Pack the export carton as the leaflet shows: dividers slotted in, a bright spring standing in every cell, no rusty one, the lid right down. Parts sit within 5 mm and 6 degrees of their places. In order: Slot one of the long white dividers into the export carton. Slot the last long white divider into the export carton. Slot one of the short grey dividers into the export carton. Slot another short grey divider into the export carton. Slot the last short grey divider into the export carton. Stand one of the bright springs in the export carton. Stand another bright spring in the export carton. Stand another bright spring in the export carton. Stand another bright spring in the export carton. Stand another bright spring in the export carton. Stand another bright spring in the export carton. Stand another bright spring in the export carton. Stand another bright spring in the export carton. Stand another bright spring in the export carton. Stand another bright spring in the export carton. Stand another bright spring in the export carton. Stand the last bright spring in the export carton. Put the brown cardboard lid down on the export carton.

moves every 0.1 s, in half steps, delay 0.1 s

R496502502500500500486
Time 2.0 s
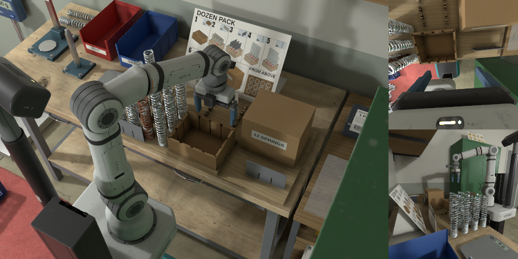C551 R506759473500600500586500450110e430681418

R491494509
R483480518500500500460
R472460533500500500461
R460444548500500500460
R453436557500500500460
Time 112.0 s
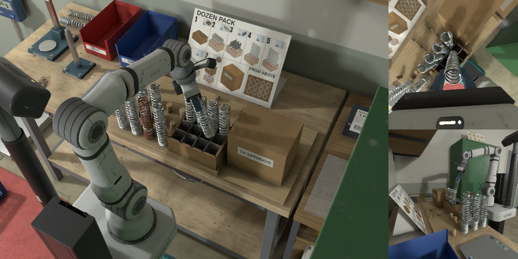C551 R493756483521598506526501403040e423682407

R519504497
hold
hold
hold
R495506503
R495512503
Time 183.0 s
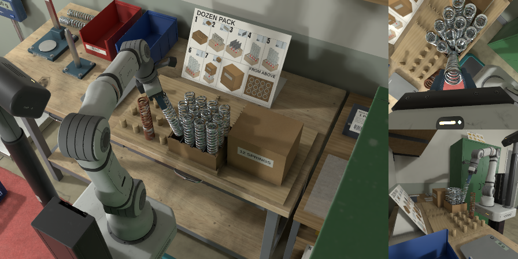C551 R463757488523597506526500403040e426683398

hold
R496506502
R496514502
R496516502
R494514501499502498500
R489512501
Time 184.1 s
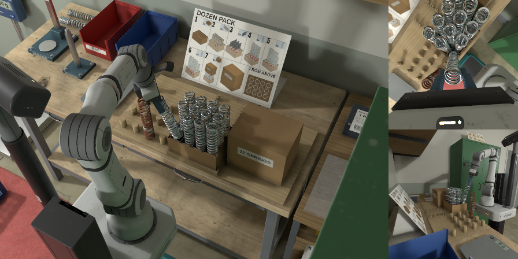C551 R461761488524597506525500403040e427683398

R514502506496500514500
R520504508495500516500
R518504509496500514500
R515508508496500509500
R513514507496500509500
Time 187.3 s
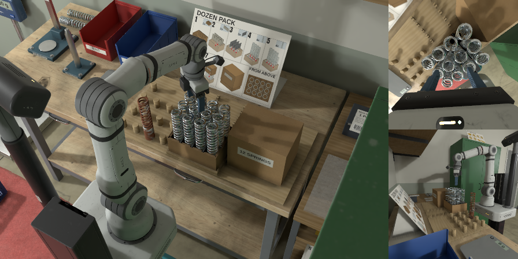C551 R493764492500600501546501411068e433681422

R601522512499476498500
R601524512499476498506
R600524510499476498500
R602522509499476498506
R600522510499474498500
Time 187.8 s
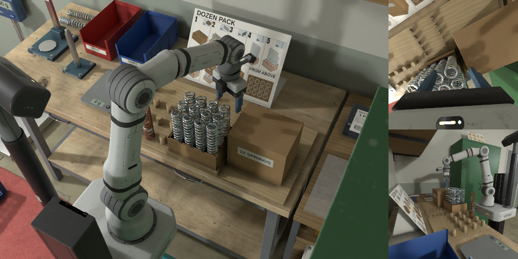C551 R521769494500600500565500424085e448684435

R601522512499474498506
R601524512499476498500
R600524510499476498506
R595522509499476498500
R586518509502480499500
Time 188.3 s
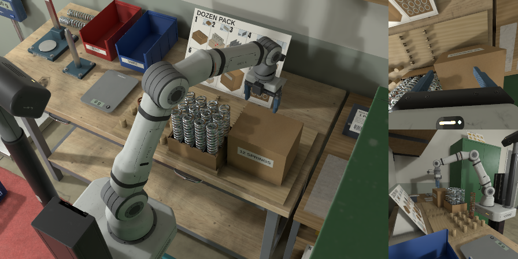C551 R549774496500600499581500441098e468693446

R565516507502484499500
R541512505499490498500
R518506504499494498500
R504502503499498498503
hold
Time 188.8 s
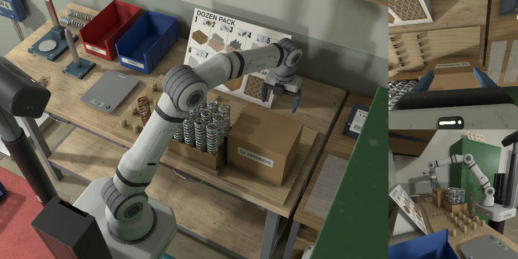C551 R562777497500600500587500450098e480701451

hold
hold
R496502502500500500503
R496502502500500500503
R496502502500500500503
hold
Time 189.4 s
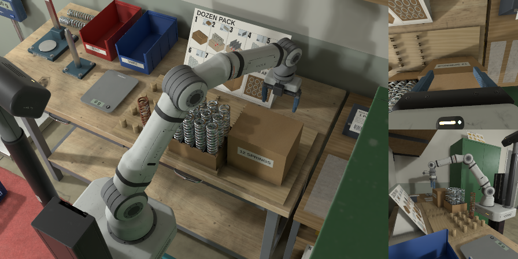C551 R562776497500600500587500450101e480701451

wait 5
R497502499
hold
R497500499
R498500501
hold
R496506502
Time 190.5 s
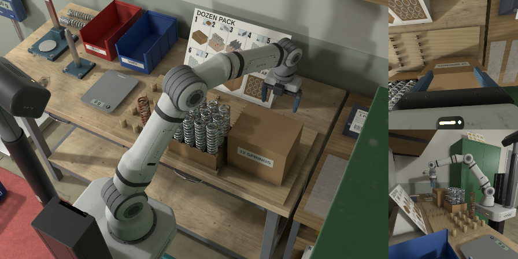C551 R562776497500600500587500450101e480701451

R496522500
R494540501
R496562502
R496576502
R498578501500502500500
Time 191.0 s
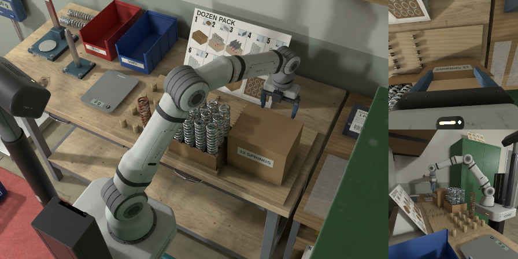C551 R561786497500600499587500450101e481702451

R497568499
R494544494
R493522486
R494506480502504499500
R498502479502506499500
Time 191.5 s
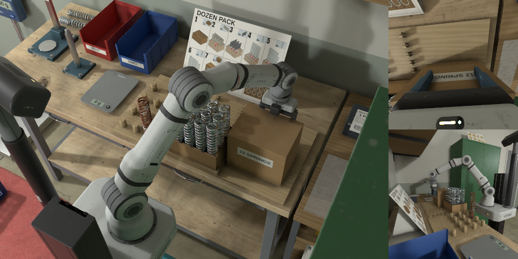C551 R561799495500600500586500449101e484704452

R499502478500506500500
R499502478498508501500
R499500473500510500500
R500500466500510500500
R499500455499512498500
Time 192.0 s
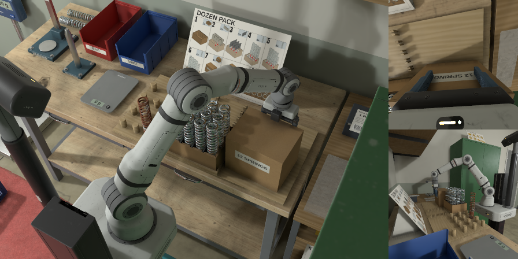C551 R561799488500600500582500443101e483702449

R500502448499516498500
R496502446500516500500
R494500446500516500500
R494500446500516500500
R493500447500516500500
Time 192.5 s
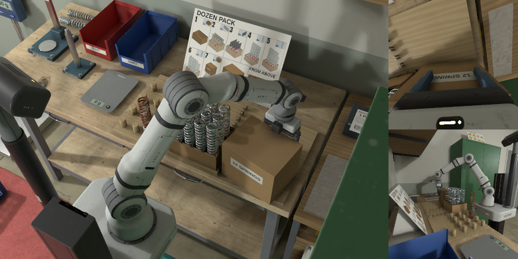C551 R561799474500600500573500432101e481698442

R491502453498514501500
R492502464498512501500
R494502480
R497500495500502500492
R500492504
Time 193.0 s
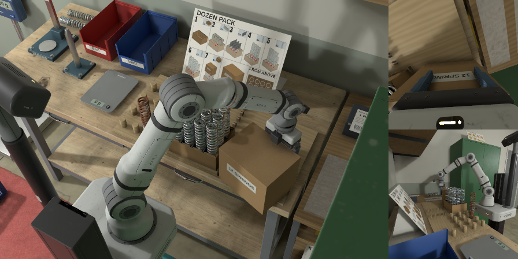C551 R560798464500600500566500425101e479696437

R504482507500500500475
R503464505
R499444503499500498460
R496424502499500498460
R496412502500500500460
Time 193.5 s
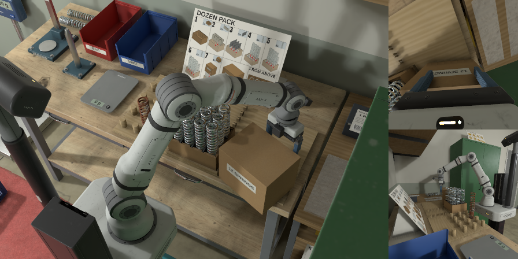C551 R561788465500600500566500425100e476694436

R496414502500500500460
R496422502500500500460
R496440502500500500460
R496462502498500501460
R496484502498500501461
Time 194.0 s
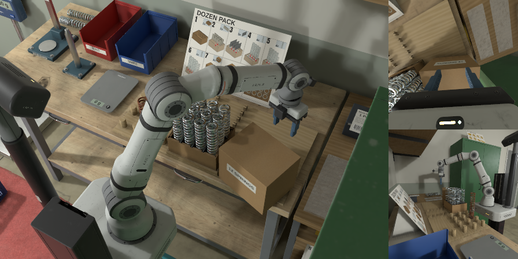C551 R561768465501600500566500425055e471691434

hold
hold
R498502501
hold
hold
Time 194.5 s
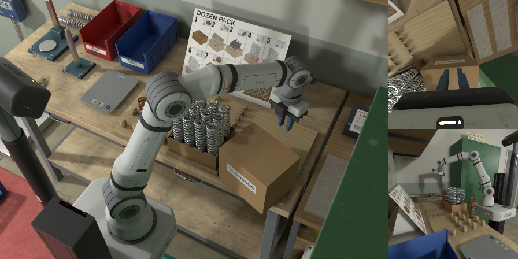C551 R561767465500600500566500425020e470691434

B496500501
B489500501
B482500503
B475500504
B467500507
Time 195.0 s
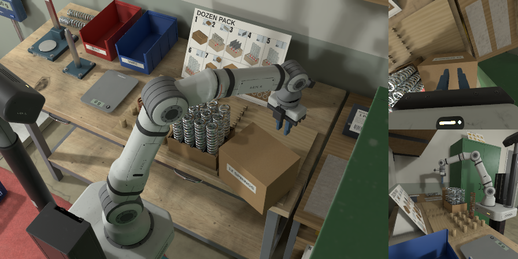C551 R558767460500600500566500425020e468691430

B461499509
B455499510
B450500510
B446500511
B443500513
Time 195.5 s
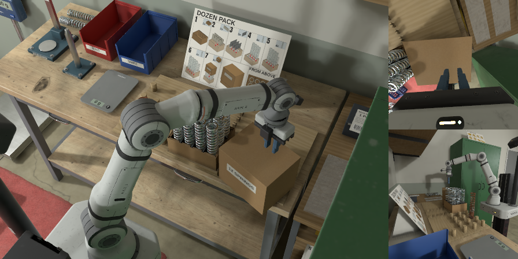C551 R546767442500600500567500426020e457691412

B442499514
B442499515
B442499515
B443499514
B446499514
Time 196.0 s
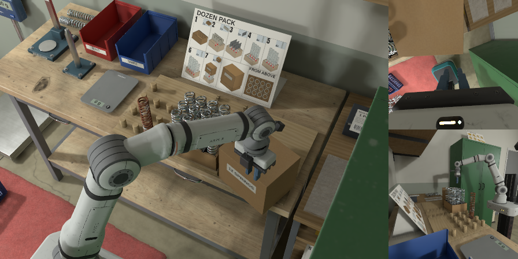C551 R529767418500600500569500428020e442691386

B450499513
B454499512
B460499510
B466499509
B473499507
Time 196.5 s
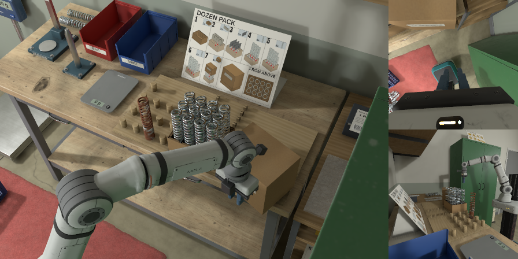C551 R516767399500600500571500430020e430691364

B481499505
B488498503
hold
hold
R502510504502500495500 B500500500
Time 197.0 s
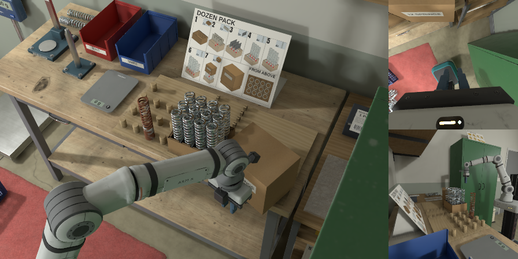C551 R512767394500600500572500430020e425691356

R505520504506500486500
R510532511510500477500
R515542515511500469500
R518548517514502466500
R518550517514502463500
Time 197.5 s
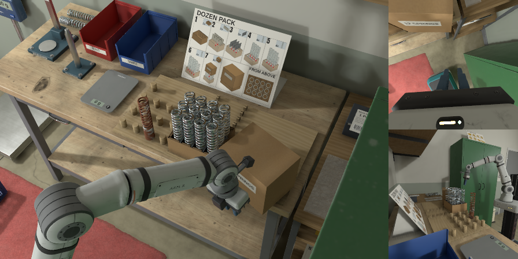C551 R516775397519598507571491430020e421689355

R518552517514500463500
R519552519517500464500
R519552519518500466500
R516554521519498467500
R510558531522496468500
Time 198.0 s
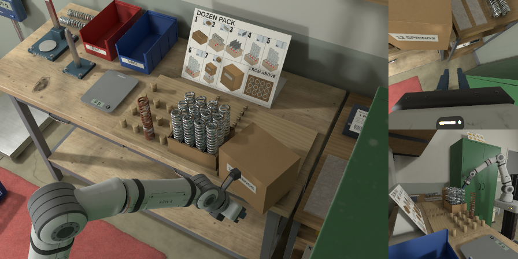C551 R521788401549585521566480428020e418688354

R507560535526496468500
R517558523527498470500
R519556519525500471500
R512556527528496472500
R513554525532494474500
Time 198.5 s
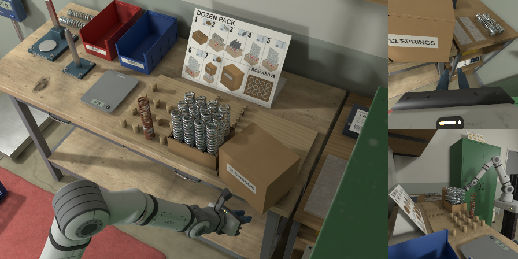C551 R527802406569561539562478425020e428693358

R513552520533494476500
R512550519531494477500
R510548519531494477500
R512544519533496476500
R511542517533496476500
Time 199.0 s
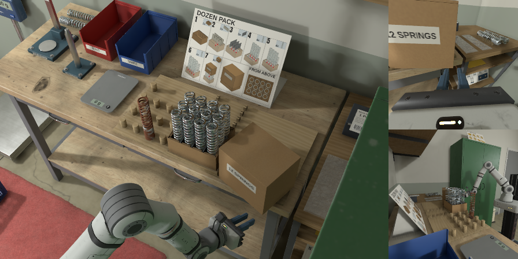C551 R531816411576531556562487423020e449708365

R510540515531496477500
R509536513531496477500
R508532511533496476500
R506530511533496476500
R506528511530494475500
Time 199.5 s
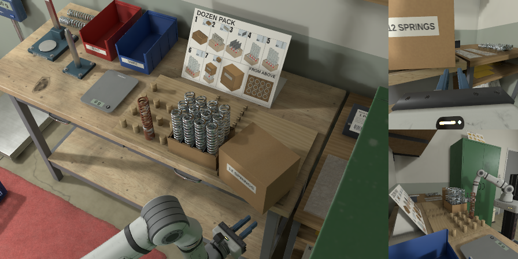C551 R534825415577497563563496423020e467733372

R505524509527494474500
R503522505526496477500
R500516504520498483500
R498510505511498487500
R498504501505498493500
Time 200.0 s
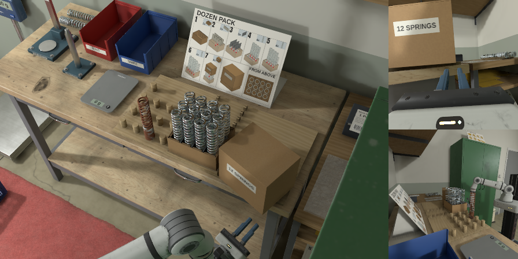C551 R536831416571468562566500425020e476756375

R498502501
hold
R496502502
R501502502
R510502506
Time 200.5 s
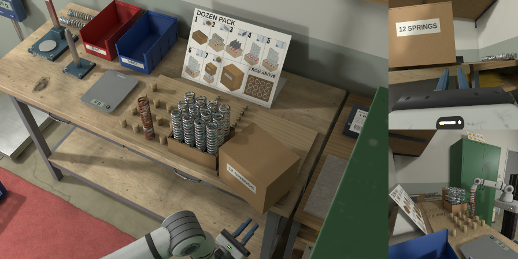C551 R536831416570466562566500425020e476759375

R523500513
R530498518
R530496523500502500500
R527492522
R524488524
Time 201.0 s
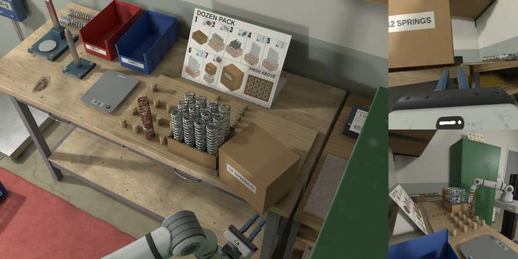C551 R543830420571466562566500425020e476760376

R524486524
R524486524
R523486522
R517486518
R506486511
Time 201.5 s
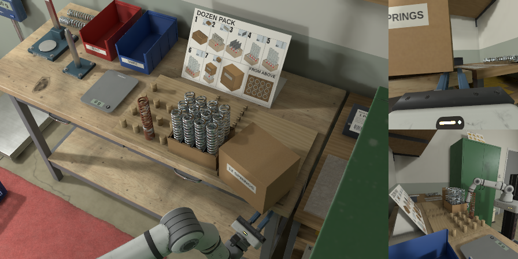C551 R550826426571466562566500425020e475759378

R499486503500500500480
R498492501
hold
hold
hold
